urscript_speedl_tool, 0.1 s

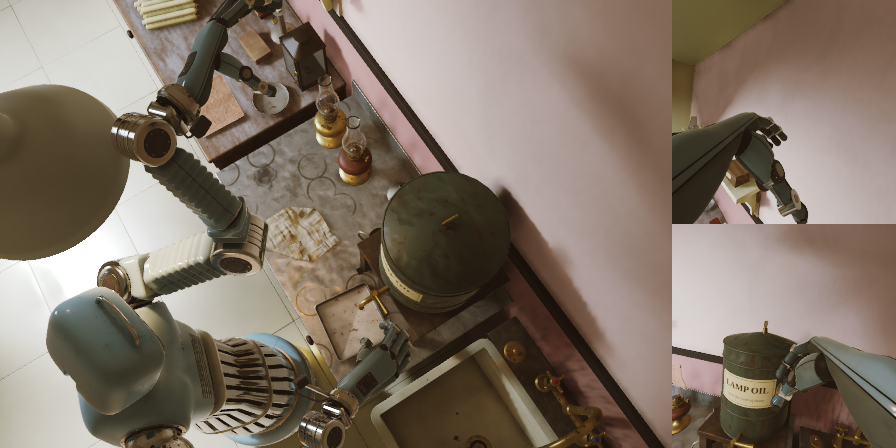R 17 1250 132, -11 83 55, 84 -21 49, 36, tips 17 63 127, 25 115 127, 6 115 127, -11 116 122, -28 119 106. L -145 748 524, 77 61 16, -6 32 -95, 108, tips 16 -23 126, 25 -155 127, 7 -155 127, -11 -156 122, -28 -156 103. Camera 1851, -5 95 30, 100 5 0

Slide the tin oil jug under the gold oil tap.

speedl(in_tool([0.000, 0.000, 0.000, 0.00, 0.00, 0.00]), a=5) # right
rq_move(170) # right
set_thumb([0.000, 0.000, 0.000]) # right
set_index([0.000, 0.000, 0.000]) # right
set_middle([0.000, 0.000, 0.000]) # right
set_ring([0.000, 0.000, 0.000]) # right
set_little([0.000, 0.000, 0.000]) # right
speedl(in_tool([0.003, -0.147, 0.138, 0.49, 0.07, 0.25]), a=5) # left
rq_move(0) # left
set_thumb([0.000, 0.000, 0.000]) # left
set_index([0.000, 0.000, 0.000]) # left
set_middle([0.000, 0.000, 0.000]) # left
set_ring([0.000, 0.000, 0.000]) # left
set_little([0.000, 0.000, 0.000]) # left
